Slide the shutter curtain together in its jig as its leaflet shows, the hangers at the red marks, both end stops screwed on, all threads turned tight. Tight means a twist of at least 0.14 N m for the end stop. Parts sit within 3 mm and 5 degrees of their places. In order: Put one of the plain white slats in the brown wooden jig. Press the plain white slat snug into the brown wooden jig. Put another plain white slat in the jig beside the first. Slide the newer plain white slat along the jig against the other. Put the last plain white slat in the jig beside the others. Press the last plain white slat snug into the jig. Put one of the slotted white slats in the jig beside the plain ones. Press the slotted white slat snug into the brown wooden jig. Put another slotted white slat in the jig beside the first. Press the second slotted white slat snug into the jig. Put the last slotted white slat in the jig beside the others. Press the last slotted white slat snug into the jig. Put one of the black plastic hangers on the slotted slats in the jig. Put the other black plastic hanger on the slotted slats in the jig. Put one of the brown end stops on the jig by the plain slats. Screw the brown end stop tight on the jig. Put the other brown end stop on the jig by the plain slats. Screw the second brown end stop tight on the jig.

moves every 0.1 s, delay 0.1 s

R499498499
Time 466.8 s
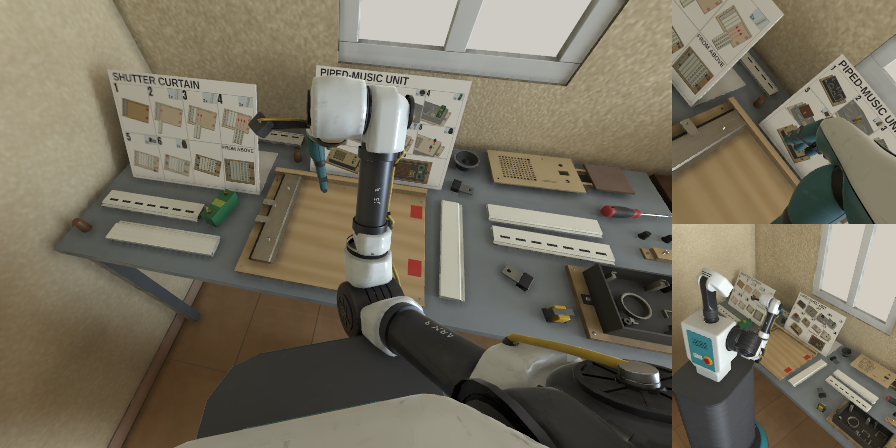C556 R488601354500600500484500599096t515488623i521606624m504606625r487607622l472604602e511615285 E490553

E508500
E527499
E557498
E590497
E620496
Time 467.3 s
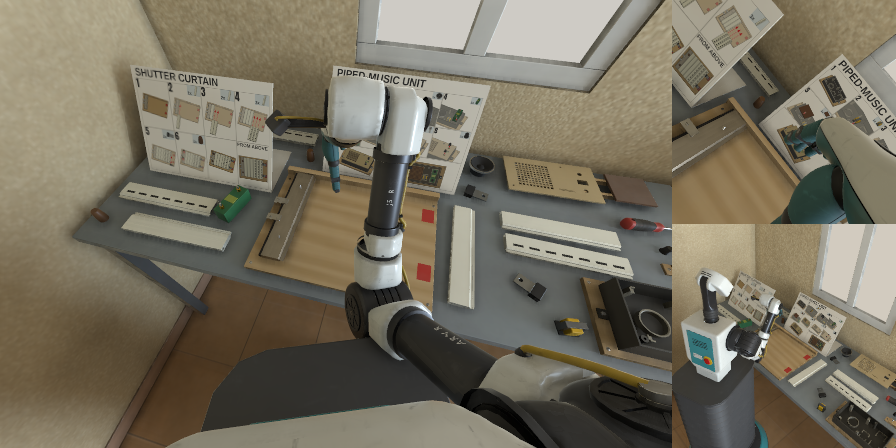C556 R499601355500600500493500600096t515488623i521606624m504606625r487607622l472604602e515615283 E496553

E643495
E659494
E664494
E659494
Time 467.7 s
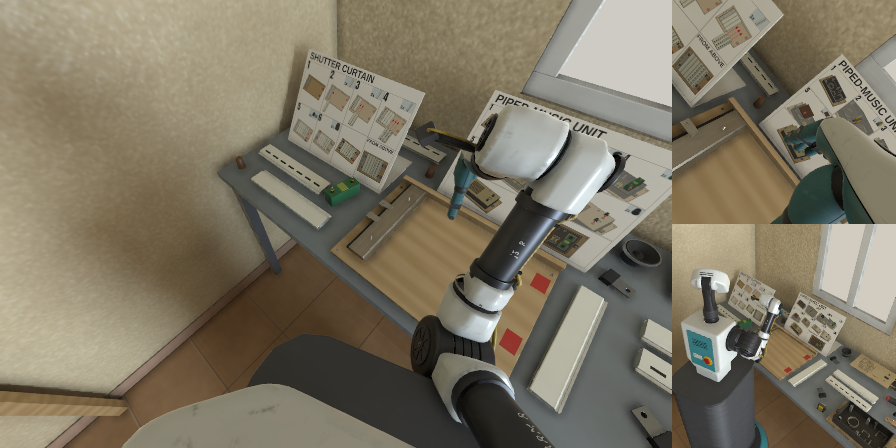C554 R571602328500600500553500585096t515488623i521606624m504606625r487607622l472604602e543615261 E532552

E646494
E624495
E594497
E559498
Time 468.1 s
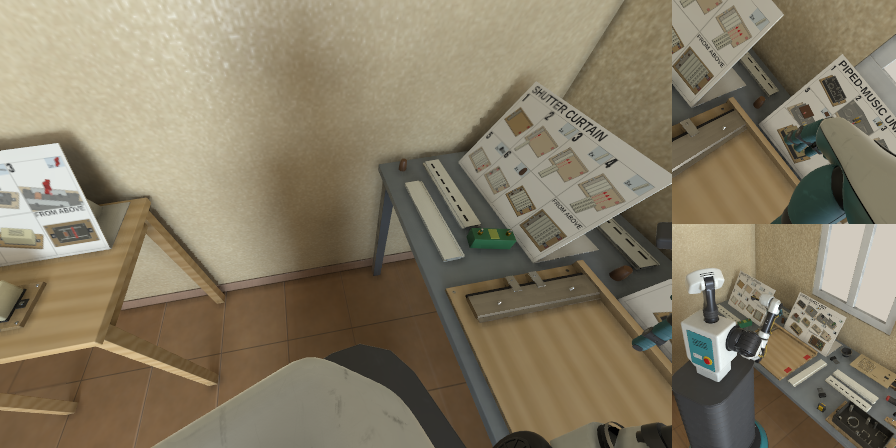C552 R611602274500600500590500545096t515488623i521606624m504606625r487607622l472604602e551616232 E563550

hold
hold
hold
hold
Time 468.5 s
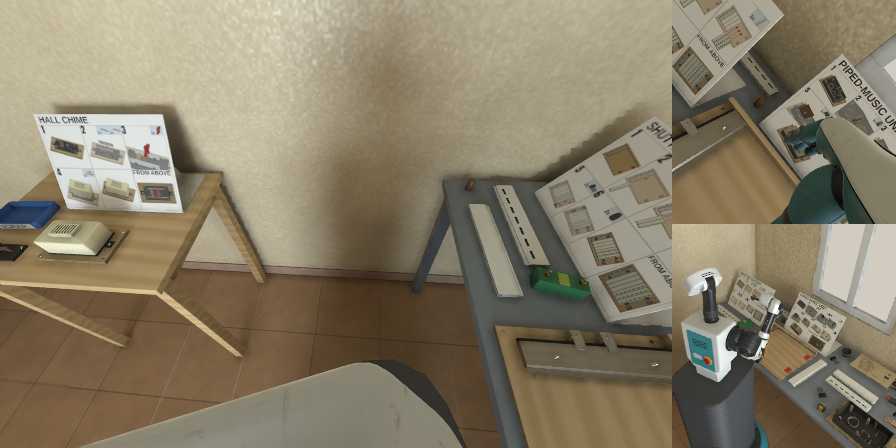C551 R618603250500600500597500526096t515488623i521606624m504606625r487607622l472604602e551616221 E575550

hold
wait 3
Ri501500500m501500500r500484501l500495502
Ri502500500r500456492l502471507
Ri502500500m502500500r502439465l506443491
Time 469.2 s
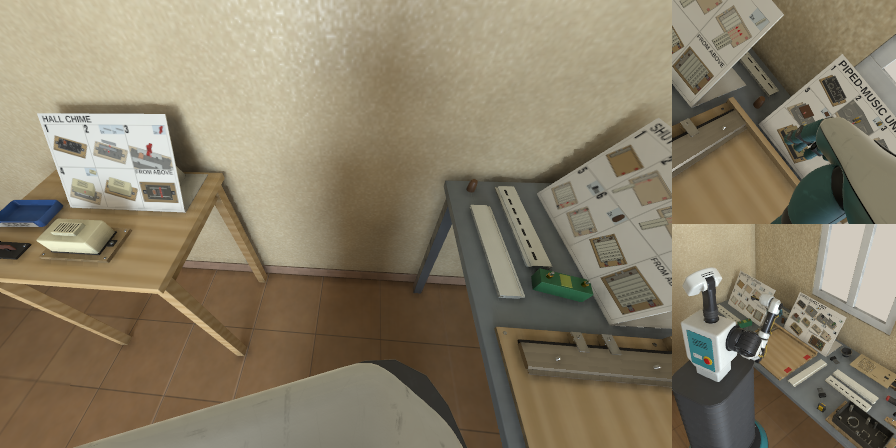C551 R618603249500600500597500525096t515488623i522605624m505606625r487585622l472593607e551616220 E575550

Rr503455448l507443463
Rl504470455
Rl500494469
Rl500500491
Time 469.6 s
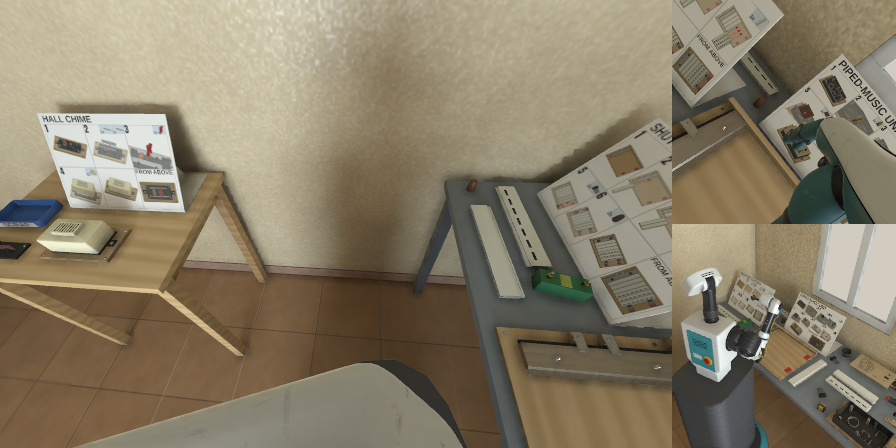C551 R618603249500600500597500525096t515488623i523606624m506606625r490540571l478538567e551616220 E575550

Rr500501496l501500496
E491500
Rr500500498 E473501
Rr500500499 E446502
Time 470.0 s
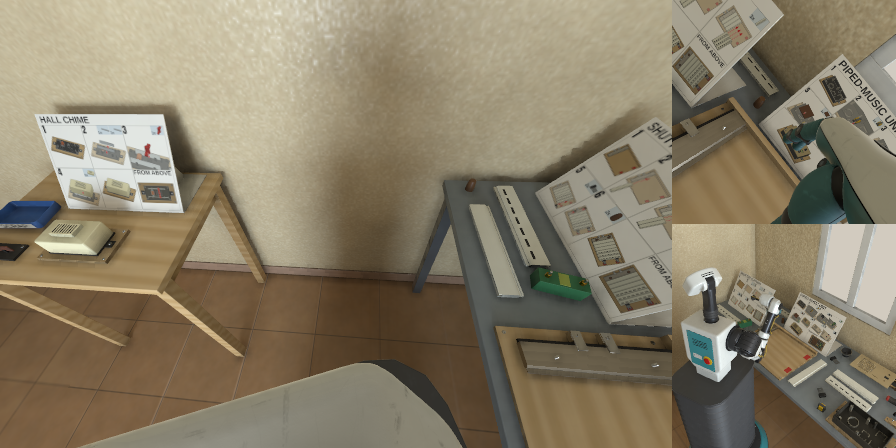C551 R617603251500600500596500527096t515488623i523606624m506606625r490540567l479539560e551616221 E574550

E418503
E390504
E365505
E346505
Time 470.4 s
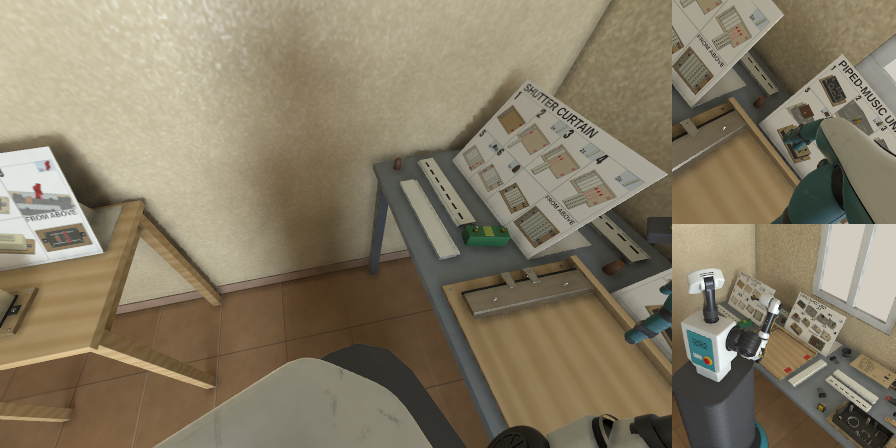C552 R603602291500600500582500558096t515488623i523606624m506606625r490540566l479539560e551616240 E554551

E332506
E324506
E322506
E327506
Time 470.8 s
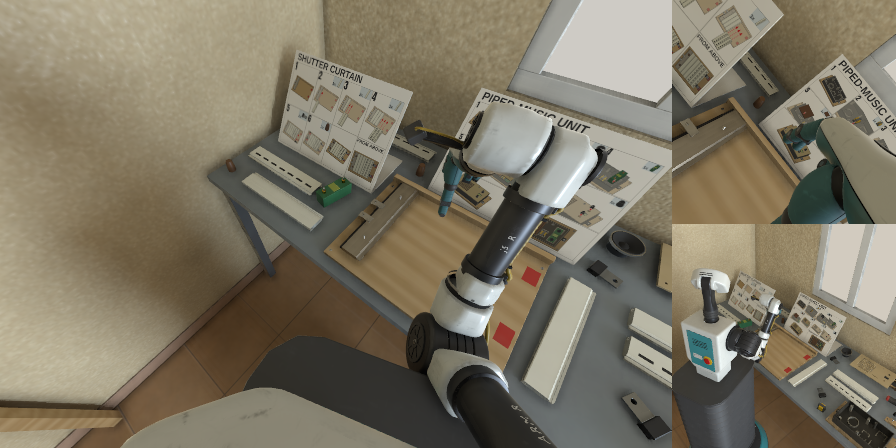C555 R539601347500600500525500597096t515488623i523606624m506606625r490540566l479539560e531615274 E514552

E337505
E353505
E375504
E401504
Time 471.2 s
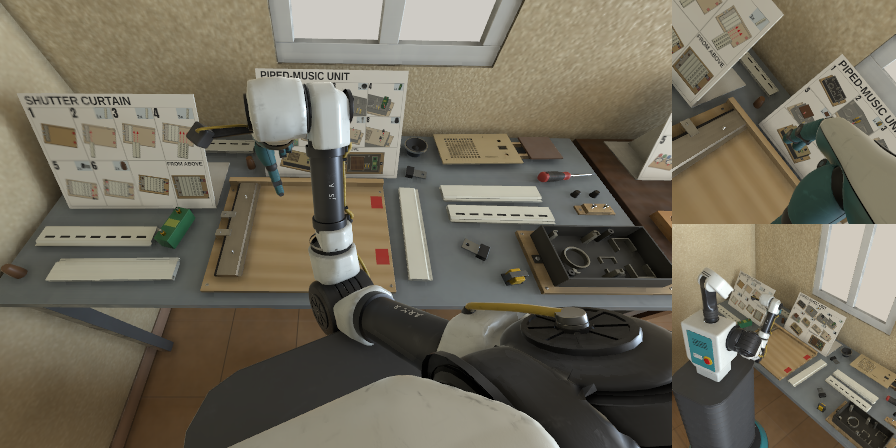C556 R456601348500600500459500591096t515488623i523606624m506606625r490540566l479539560e496615287 E475553

E431503
hold
hold
hold
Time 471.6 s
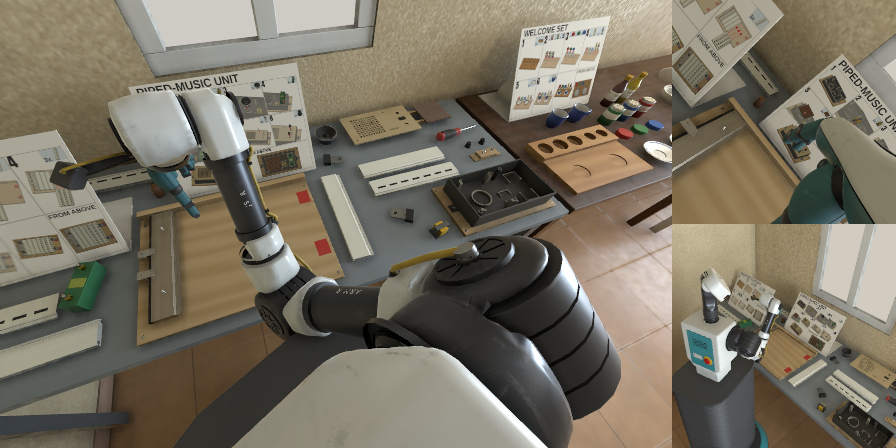C556 R424601332500600500434500575096t515488623i523606624m506606625r490540566l479539560e480615285 E458554

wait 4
R500498498
R500493498e501495500
R500485498e501487499
R500477498501500500500e502478499
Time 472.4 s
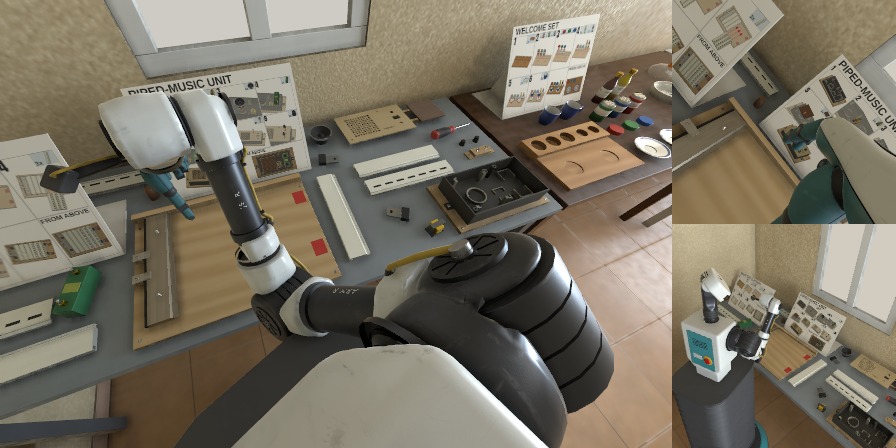C556 R423601331500600500434500575096t515488623i523606624m506606625r490540566l479539560e479615285 E458554

R500473498e501475500
R500472498e501474501
R500473498e501475501
R500476498e502477499
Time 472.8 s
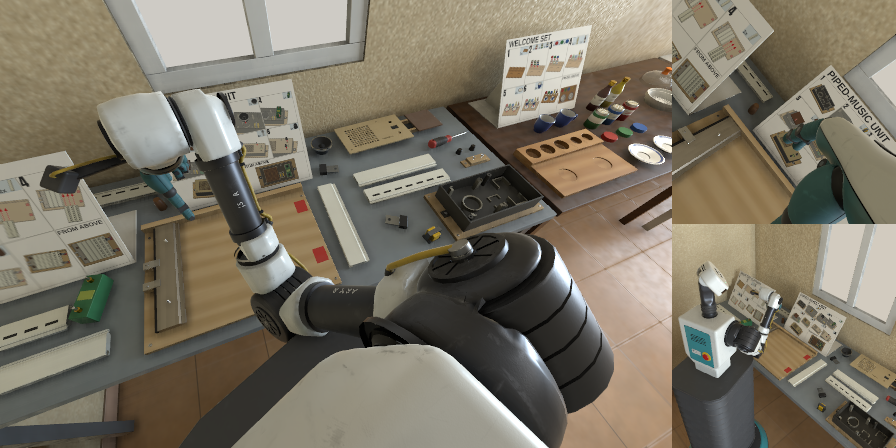C555 R421599333500600501434500575096t515488623i523606624m506606625r490540566l479539560e477612287 E458554

R500478498e502478498
R500479498e503478498
R500476498501500500500e502477499
R500474498e501477500
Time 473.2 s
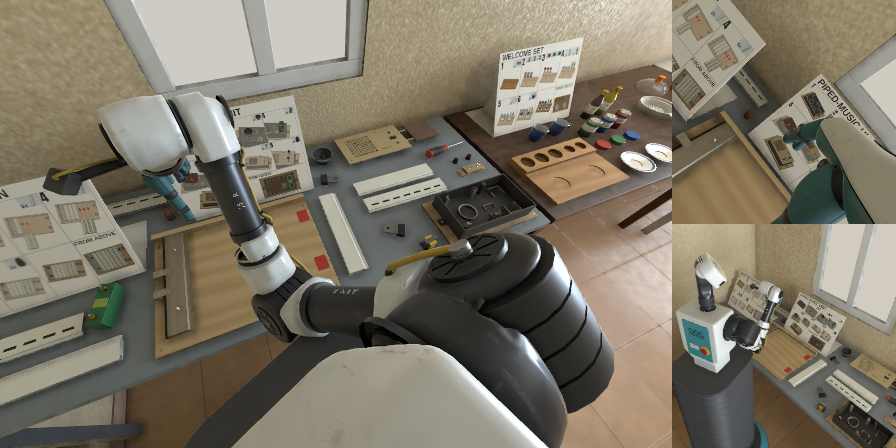C555 R420600334500600500434500575096t515488623i523606624m506606625r490540566l479539560e477613288 E458554

R500474498e501477500
R500480499e503480499
R500486499e505484497
hold
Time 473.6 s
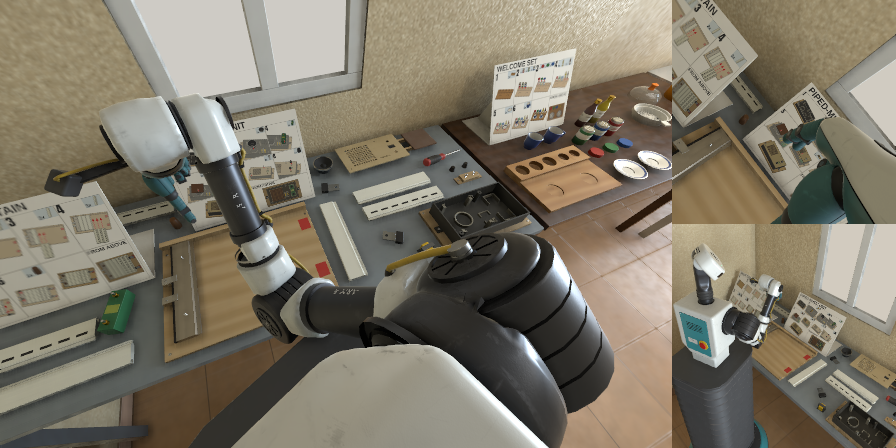C554 R420599335500600501434499575096t515488623i523606624m506606625r490540566l479539560e476613288 E458554

hold
hold
hold
hold
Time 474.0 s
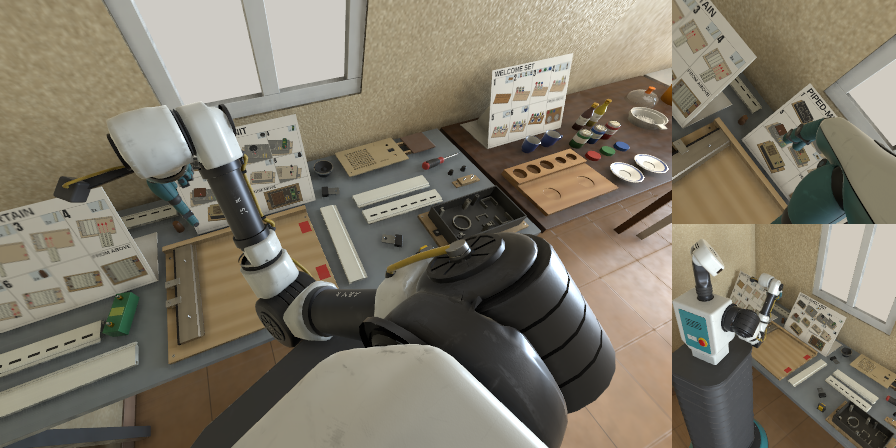C554 R420602335500600501434499575096t515488623i523606624m506606625r490540566l479539560e477614288 E458554

hold
R500498499501500500500
R501499503502501500500
R502502508504502500500
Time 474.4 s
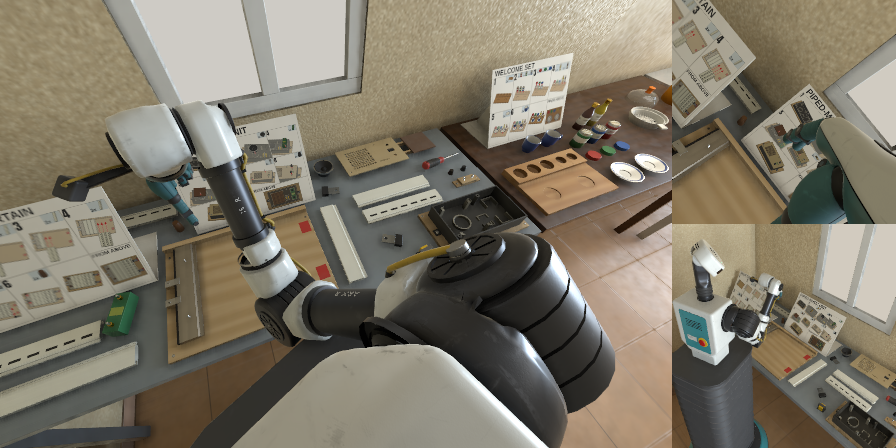C554 R420601336500600502434498575096t515488623i523606624m506606625r490540566l479539560e477614288 E458554

R503504513506504499500
R505506518508505499500
R506507522510506498500
R509508527512507498500
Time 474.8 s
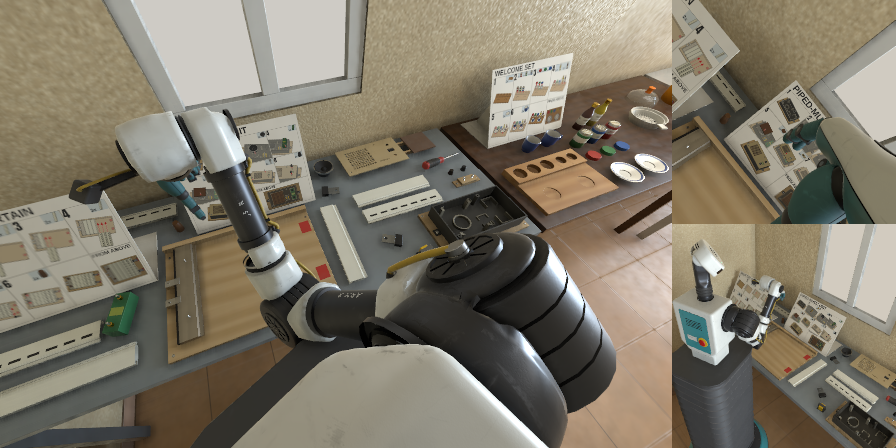C554 R421604342502599511438493578096t515488623i523606624m506606625r490540566l479539560e479616287 E458554

R512509530514508497500
R515508533517508495500
R518508534519508494500
R521506535521507493500
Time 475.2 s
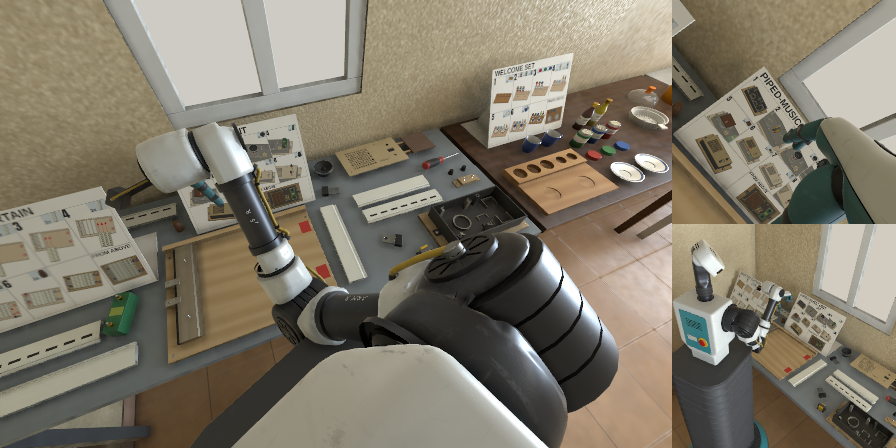C554 R427608356509595530446480582096t515488623i523606624m506606625r490540566l479539560e483619286 E458554

R524505536523507491500
R526502535524506489500
R527499532525505487500
R526497529527503485500
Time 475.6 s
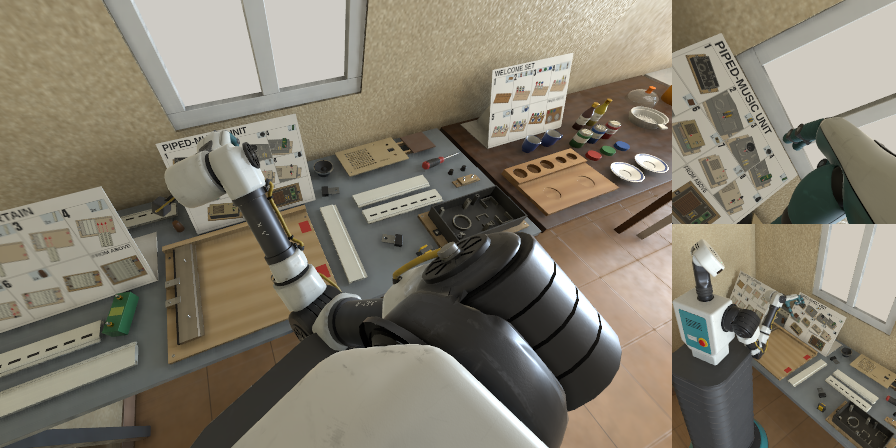C554 R437609373525579556449461577096t515488623i523606624m506606625r490540566l479539560e490623285 E458554

R524494525528501483500
R522492520528499481500
R518491514528497480500
R513492509527494478500
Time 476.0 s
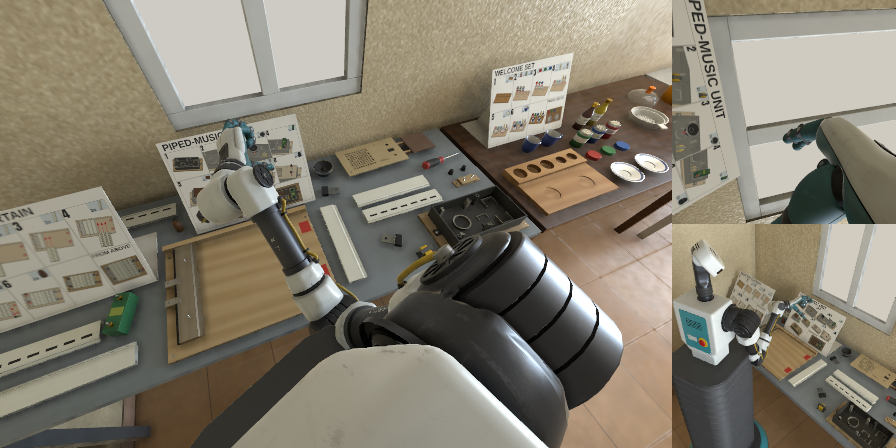C554 R448606384540544580439448560096t515488623i523606624m506606625r490540566l479539560e498628282 E458554

R507493504526492476500
R501496501525491475500
R494501498524489474500
R489506495521487473500
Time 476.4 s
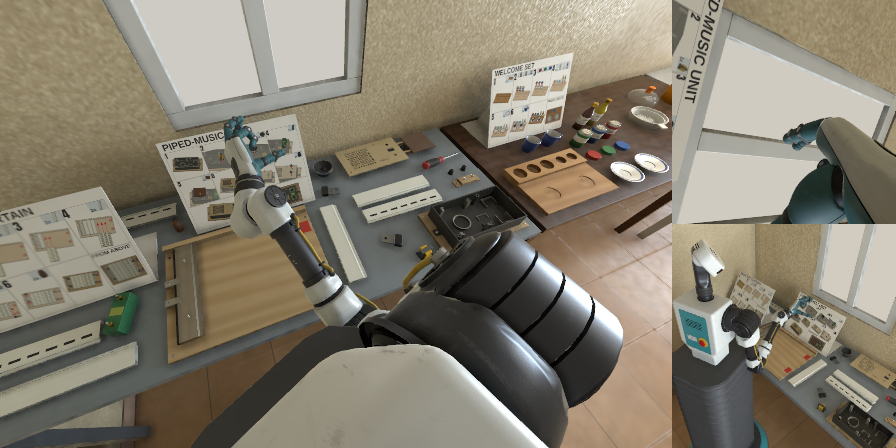C554 R450603386538498593416456533096t515488623i523606624m506606625r490540566l479539560e508631278 E458554

R487513492519485473500
R486518489517485474500
R486525487515484473500
R487530486513484473500
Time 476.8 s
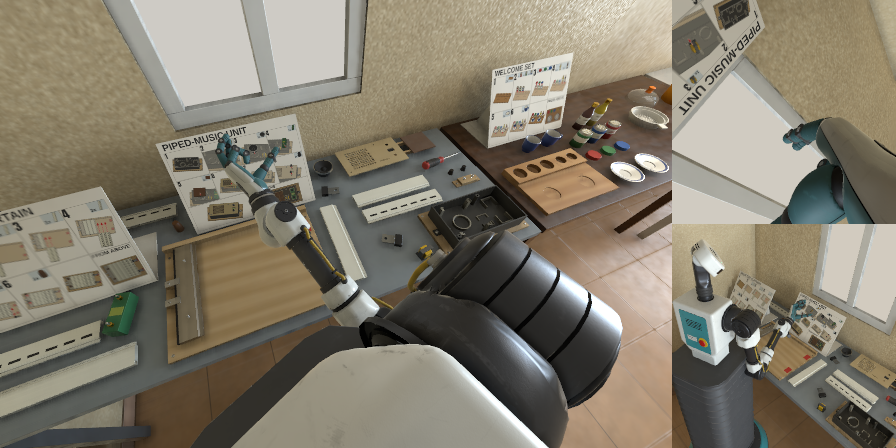C554 R442609382506461592400492503096t515488623i523606624m506606625r490540566l479539560e519633277 E458554

R490536487511484474500
R494540487508485475500
R497542488506486477500
R500541488505487479500
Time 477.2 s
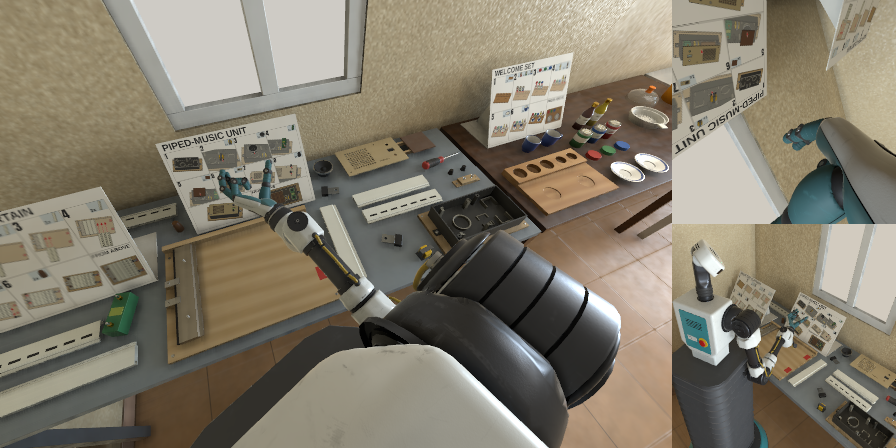C554 R438623377475454585404524485096t515488623i523606624m506606625r490540566l479539560e526633278 E458554

R503538489504488481500
R505535490503489482500
R506530490501490485500
R505524492501492488500
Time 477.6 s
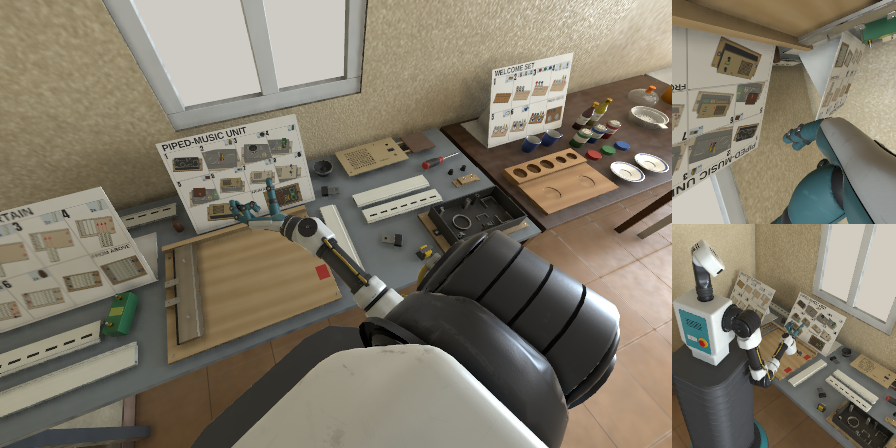C554 R439641372448461576419551471096t515488623i523606624m506606625r490540566l479539560e533632280 E458554

R504518494501495491500
R503512496501497494500
R502506497500498497500
hold
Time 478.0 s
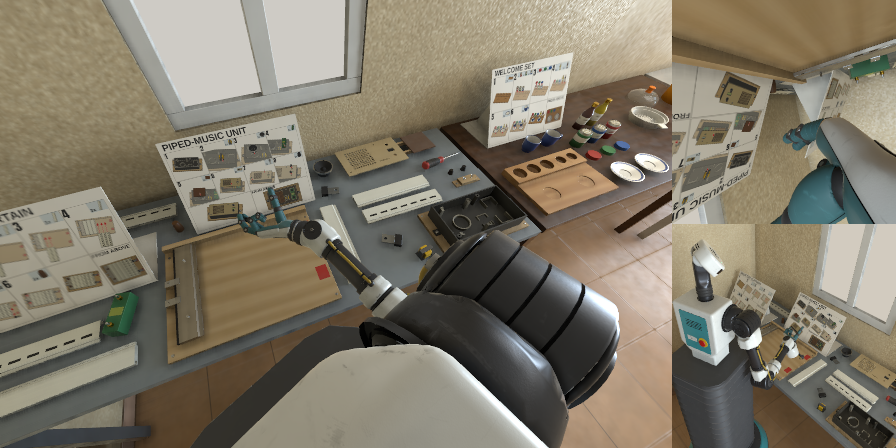C554 R440647371441465572426558467096t515488623i523606624m506606625r490540566l479539560e535632280 E458554

hold
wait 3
R498497498
R498496498
hold
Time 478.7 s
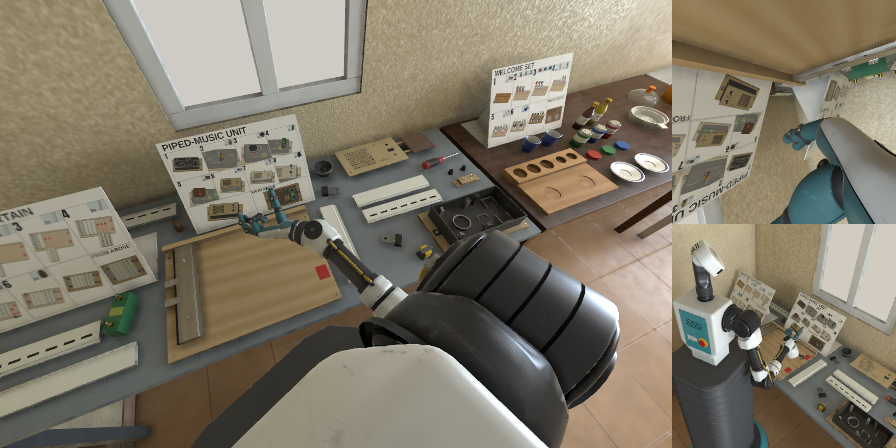C554 R440647371440465572426558467096t515488623i523606624m506606625r490540566l479539560e535632280 E458554

hold
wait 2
R499499499501500499500
R499498498505499496500
R499498497509497493500
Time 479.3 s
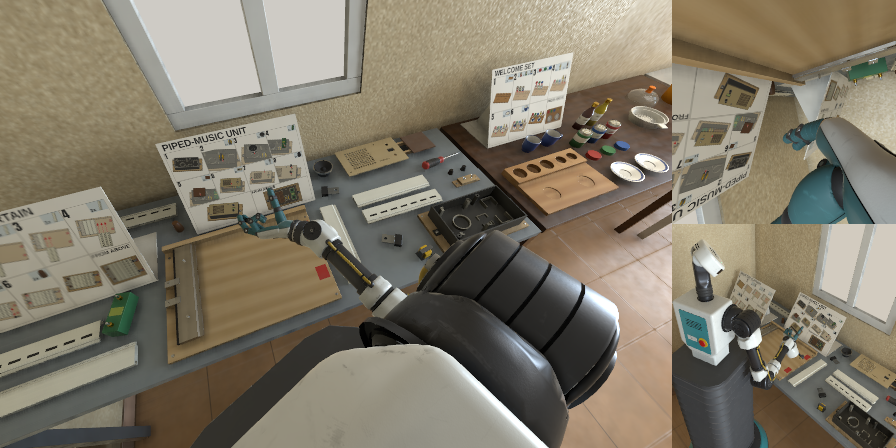C554 R440646370440465572427559467096t515488623i523606624m506606625r490540566l479539560e535632280 E458554

R500498497514495490500
R500498497518494487500
R500498496522493483500
R501500494525492480500
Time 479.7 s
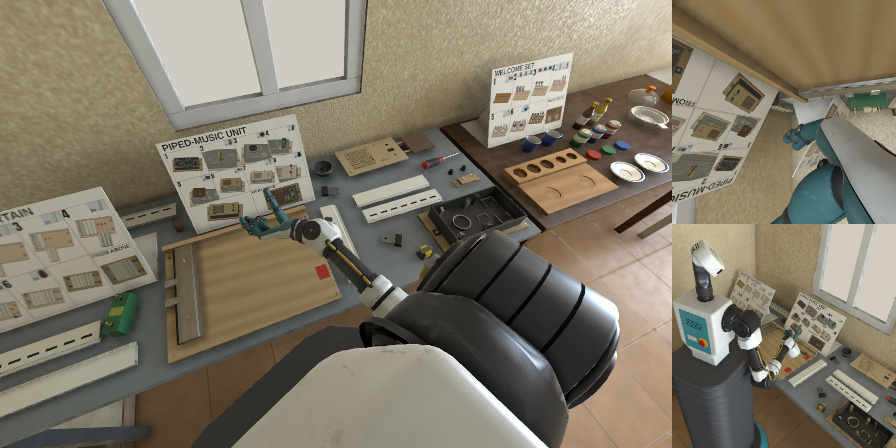C554 R440646369429461559440576477096t515488623i523606624m506606625r490540566l479539560e536632280 E458554

R503502494528491477500
R505503494530489475500
R507504495532487472500
R510506497534486470500
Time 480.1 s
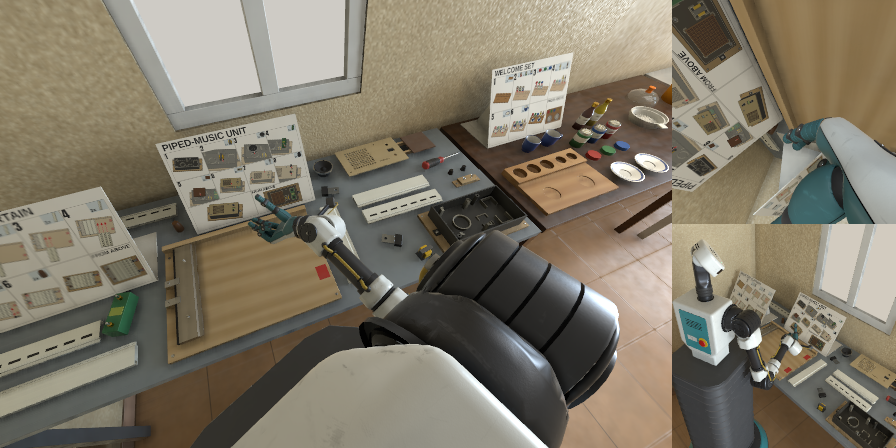C554 R441648365408473529475596511096t515488623i523606624m506606625r490540566l479539560e536632280 E458554

R514507499535486468500
R518507500534485466500
R523508502533485464500
R526507504531485463500
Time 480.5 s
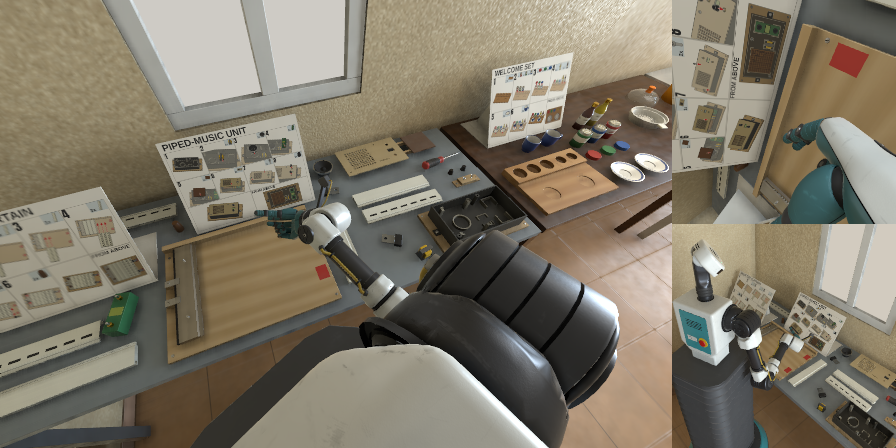C554 R447653364400506505508586550096t515488623i523606624m506606625r490540566l479539560e536632280 E458554

R531505506529485462500
R534501508527486462500
R537499509524487462500
R538496508520488463500
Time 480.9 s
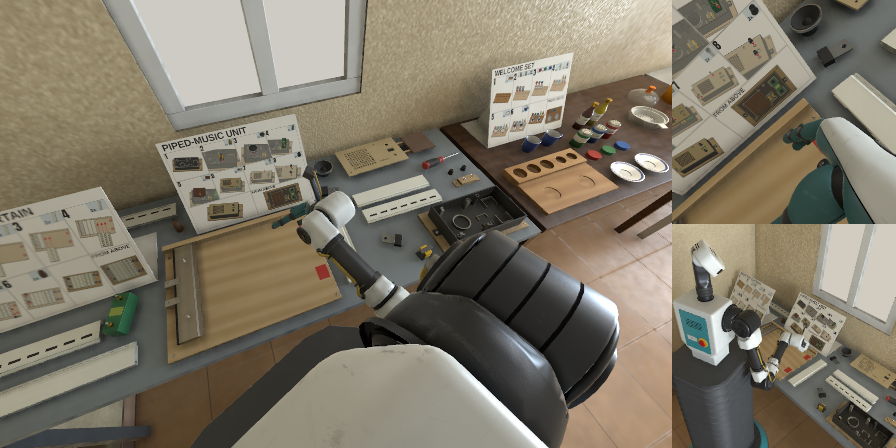C554 R462657367418557498531547582096t515488623i523606624m506606625r490540566l479539560e537632280 E458554

R538492507517490464500
R538489506515492466500
R536487505513494469500
R533487504510495472500
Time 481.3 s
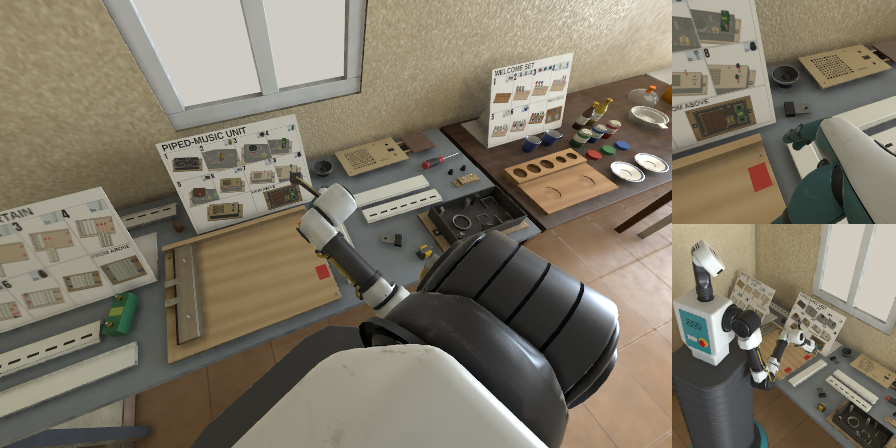C554 R481654371459591508532506594096t515488623i523606624m506606625r490540566l479539560e537632279 E458554

R529486502508496475500
R525487501506497479500
R520488500504499483500
R515491500503500487500
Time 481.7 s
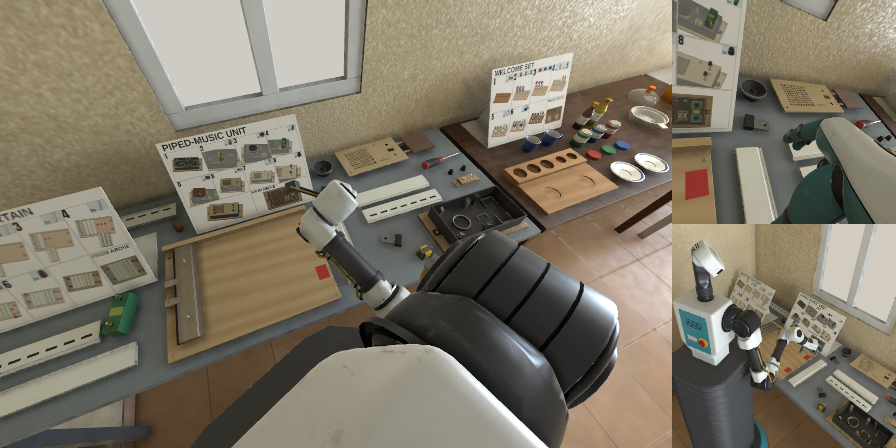C554 R492650372486598515528490596096t515488623i523606624m506606625r490540566l479539560e537632279 E458554

R509493499502500492500
hold
R500498499500500499500
hold
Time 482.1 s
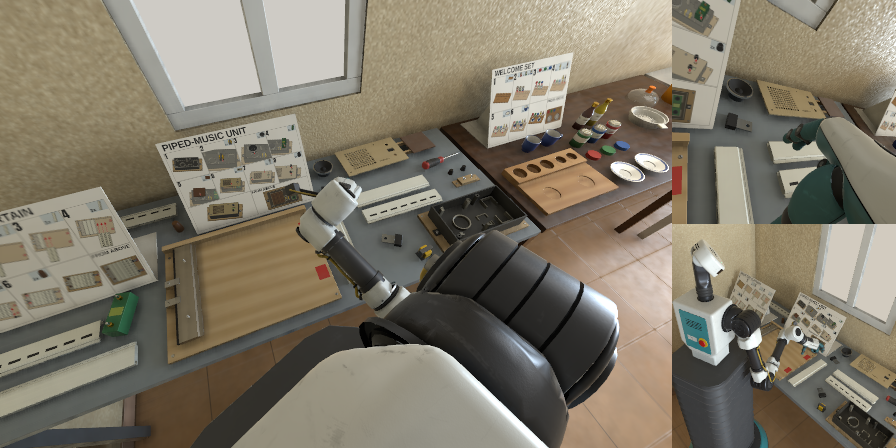C554 R496648372495598517526485595096t515488623i523606624m506606625r490540566l479539560e537632279 E458554

hold
R500501499499504501500t500511501i500492501m500488500
R500503499499509501500
R500505500499513502500t500507501i500493501m500495500
R499506500499514502500t500503500i501495500m500497500
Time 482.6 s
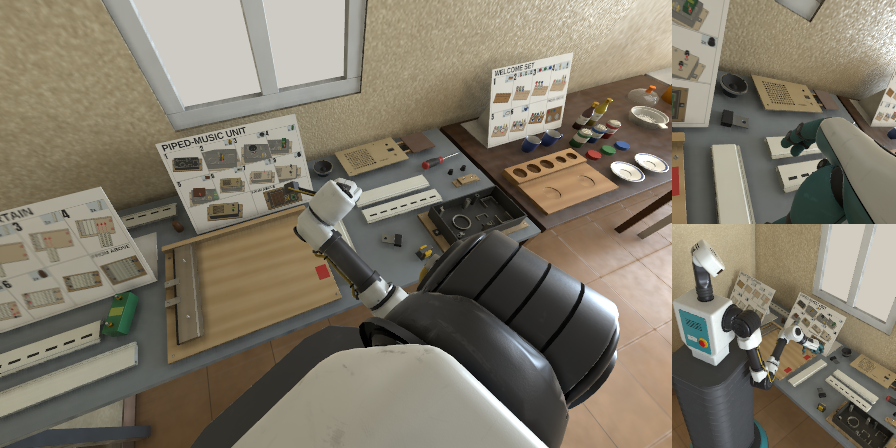C554 R496650372496599516534486593084t515498624i523598625m506596625r490540566l479539560e535632279 E458554

R500507500499514502500t500506501i500497501m500497500r500500499l500500499
R500508500498515502500t500502500i500498500m500497500r499500500
R500511501498519502500t500507501i500497500m500497500r500500499
R500515501499524503500t500499499i500499499m501500500r500500501
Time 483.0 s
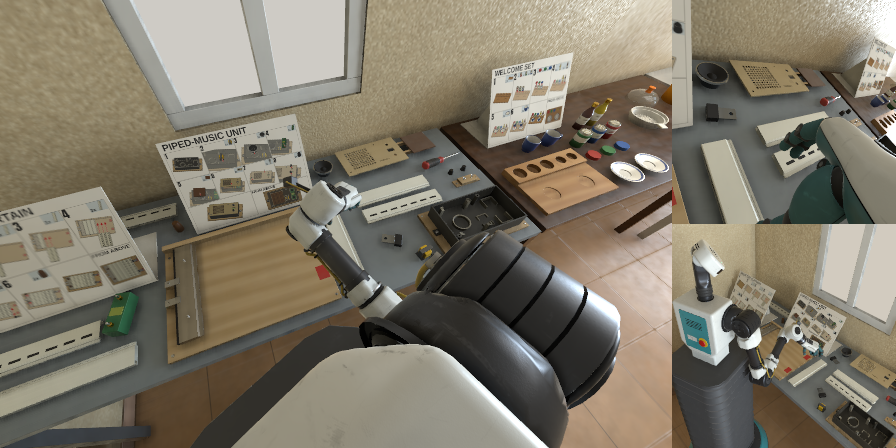C554 R497654372496599515557490582075t515502625i523593626m506593625r490540566l479539559e528633281 E458554

R500518499499528504500t500504500i500501500m500497500r500500499
R500518499500527504500t500496499m500501500r500500501l500500501
R500516498500522503500
R501513498500517502500
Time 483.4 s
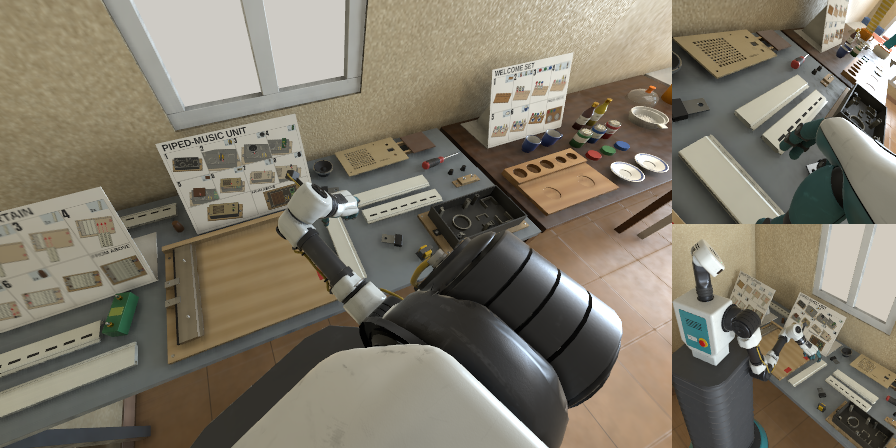C554 R497661372496599516581494559075t515503624i524594626m506592625r490540566l479539560e521632282 E458554

R501510497500514502500
R501509496500513502500r500500499
R501509496500512502500
R501509497500511502500
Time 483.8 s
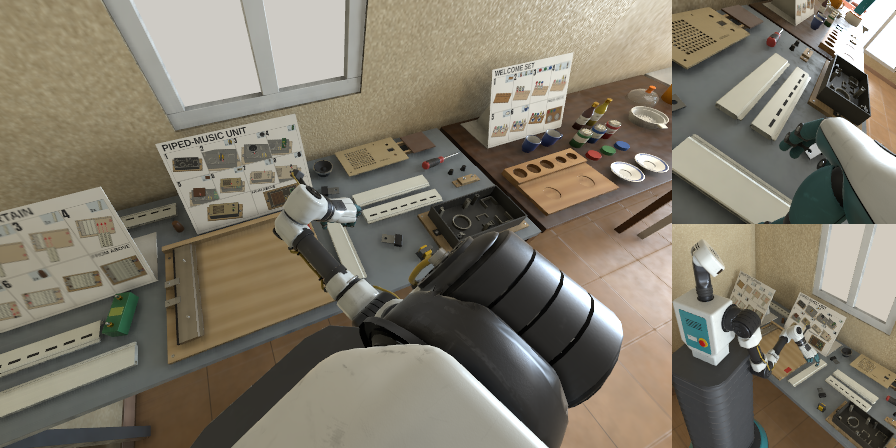C554 R498666371496599517591497541078t515500624i524594626m506593625r490540566l478539560e518631284 E458554

R500505497
R500501498
R500499499500500500500
hold
R500500499499500500500t500504500i500497499m500497500
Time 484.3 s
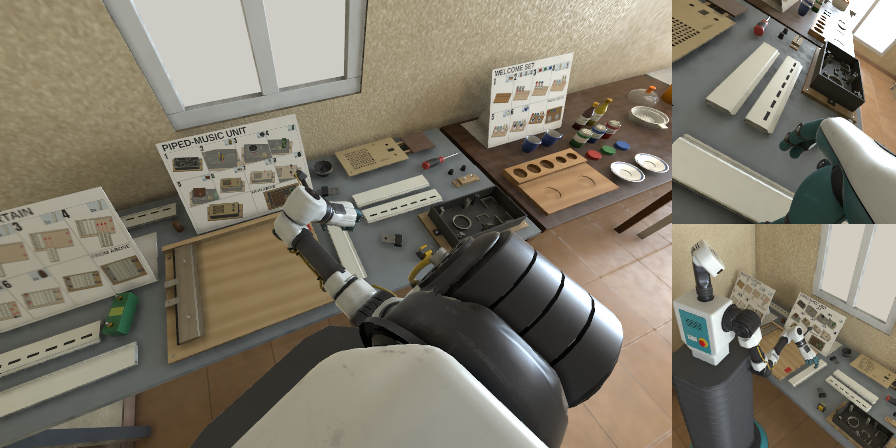C554 R498668371496598517594498534078t515500624i524594626m506593625r490540566l478539560e517631285 E458554

R500507498496501499500
R502517498493501498500t500502500i500501500m500499500
R503527498490501497500t500501500i500499500m500499500
R503532498489501497500
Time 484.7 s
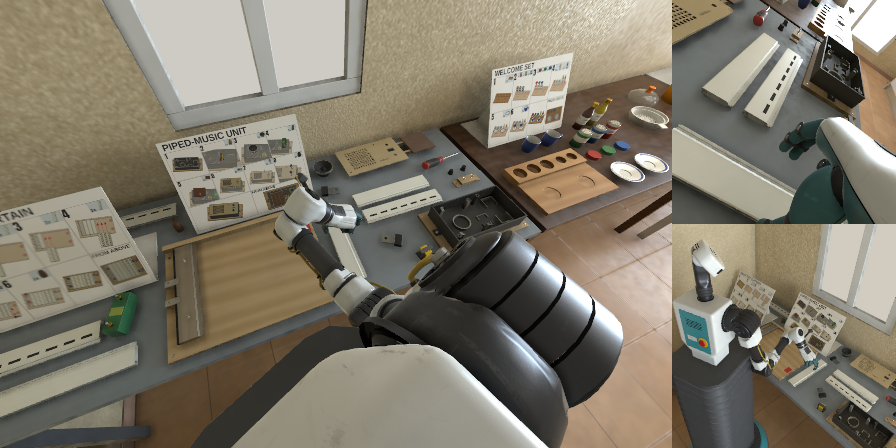C554 R499673370498599510594499533073t515503624i524593625m506591625r490540566l478539560e516631287 E458554

R502527498492500498500
R501520498496500499500
R500515498
R499513498
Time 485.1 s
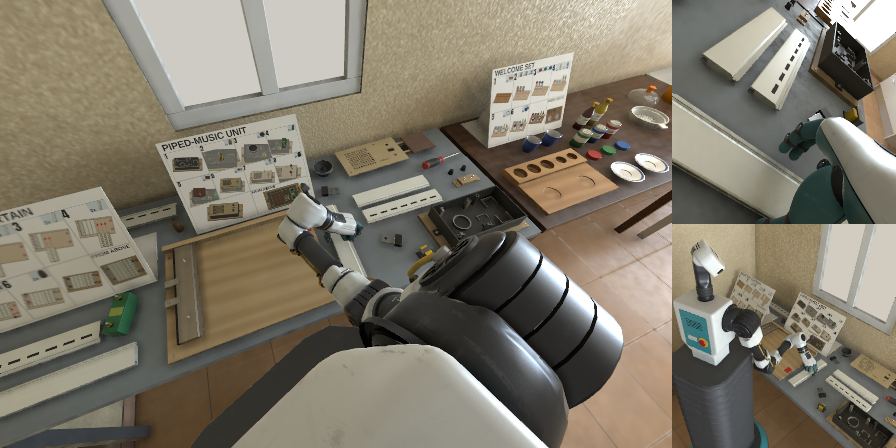C554 R500685369500600500595500532071t515504624i523590625m506590625r490540566l478539560e514629290 E458554

R499507499500500501500
hold
hold
hold
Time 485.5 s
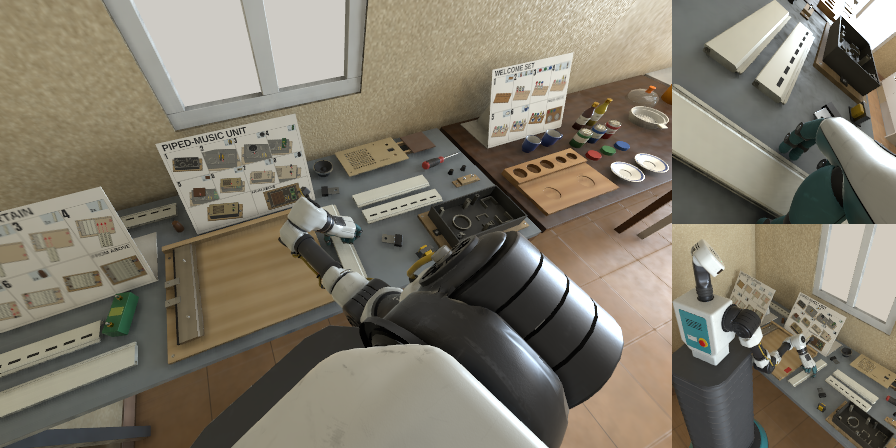C554 R500688369500600500595500532071t515504624i523590625m506590625r490540566l478539560e514629290 E458554

hold
hold
R501499499
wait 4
R500500499
hold
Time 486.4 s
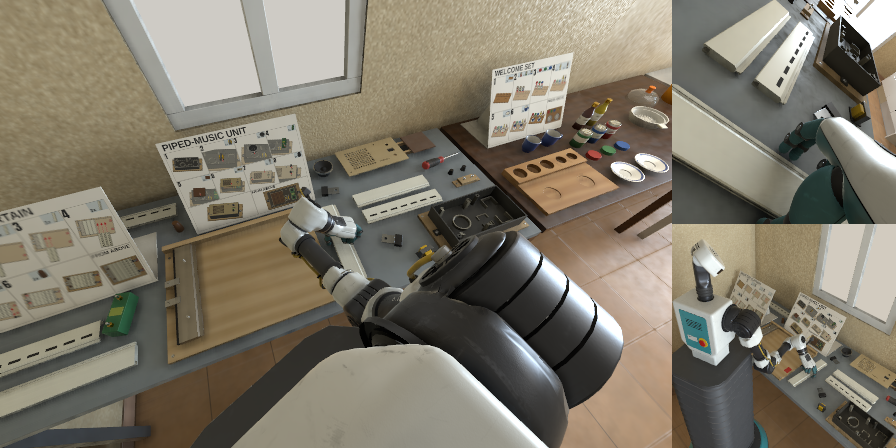C554 R500688369500600500595500532071t515504624i523590625m506590625r490540566l478539560e514629290 E458554

hold
R499499499
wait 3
Rt500506500i500494500m500495500
hold
